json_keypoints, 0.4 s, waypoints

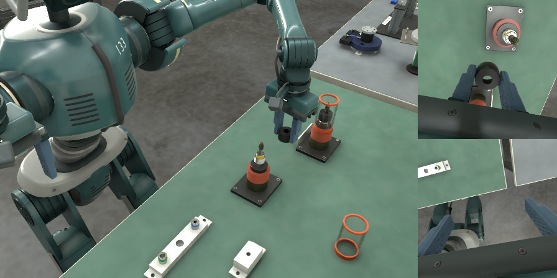R 257 -282 343, 0 0 -100, 0 -100 0, 110. L 413 268 168, 1 1 -100, -99 17 0, 35. Base. Camera 707 -419 767, -46 61 -65, 80 60 0
{"right": {"points": [257.6, -282.0, 462.8, 257.5, -216.9, 342.8, 257.5, -346.9, 342.7]}, "left": {"points": [412.3, 267.6, 288.3, 385.8, 273.0, 168.2, 440.2, 263.7, 168.4]}, "base": [0.0, 0.0, 0.000]}

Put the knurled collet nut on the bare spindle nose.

{"right": {"points": [257.4, -282.1, 462.9, 257.3, -216.9, 343.0, 257.3, -346.9, 342.9]}, "left": {"points": [377.8, 221.4, 307.8, 356.7, 221.4, 187.8, 398.7, 222.3, 187.8]}}
